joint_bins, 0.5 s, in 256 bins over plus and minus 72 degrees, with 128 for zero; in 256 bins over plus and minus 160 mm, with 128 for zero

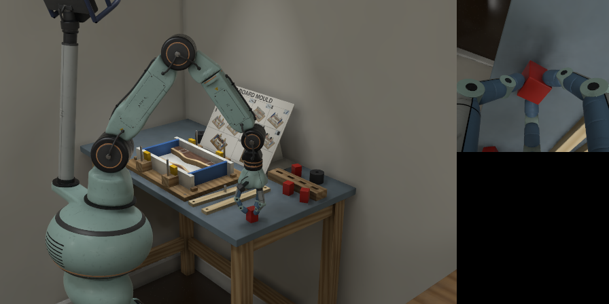R joints 42 23 117 10 35 -132, 307 -290 46, 0 0 -100, 14 99 0, 27, tips 0 -19 145, 20 10 145, -21 10 146. Torso joints 270. Base. Camera -866 -1520 931, 61 70 -37, 75 -66 0

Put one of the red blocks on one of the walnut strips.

116 113 139 125 131 135 21 128 128 128 128 128 128 128 128 128 128 128 128 128
